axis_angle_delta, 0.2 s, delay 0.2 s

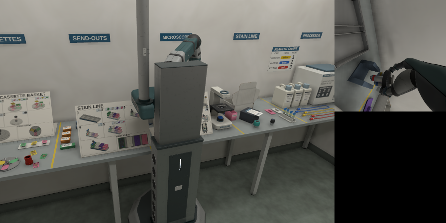R 419 -449 106, -6 -74 -67, 100 -8 0, 68, tips 14 27 127, 27 91 128, 4 130 119. Base. Camera -1020 419 796, 84 -32 -43, -35 -94 3

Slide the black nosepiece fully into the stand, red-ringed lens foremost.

position: 0.0 0.0 2.5; rotation: -0.63 -0.72 -0.30 0.1; gripper: 5.3; thumb: 0.2 1.7 -0.3; index: -0.2 -1.3 0.1; middle: 0.0 0.0 0.0
base: 0.0 0.0 0.0
